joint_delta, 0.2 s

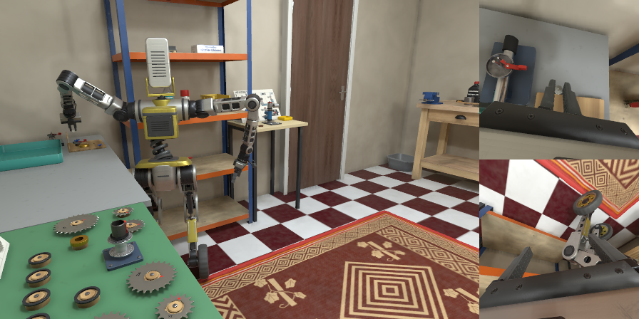R joints 57 110 -137 113 -43 11 -125, 62 -414 602, 14 32 -94, -91 40 0, 110. L joints 30 135 -62 111 -52 23 -8, 305 596 915, 57 19 -80, 32 -95 0, 16. Torso joints 289. Base. Camera -1733 -201 1244, 95 -13 -28, -14 -99 -2

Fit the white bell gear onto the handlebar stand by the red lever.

R499500501500500500500500 L452479515396517510544484 B500500500
